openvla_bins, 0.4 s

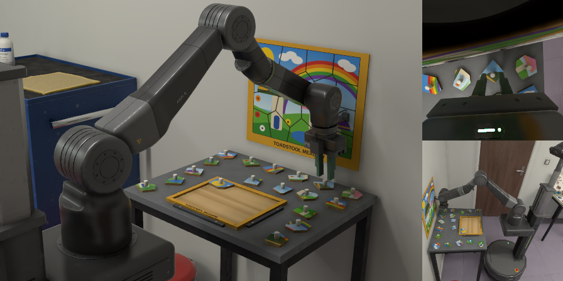R 319 92 1637, 10 91 41, 65 26 -72, 27. Base. Camera 1454, 1 -95 -32

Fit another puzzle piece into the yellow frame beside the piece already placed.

128 132 130 128 128 128 63 128 128 128
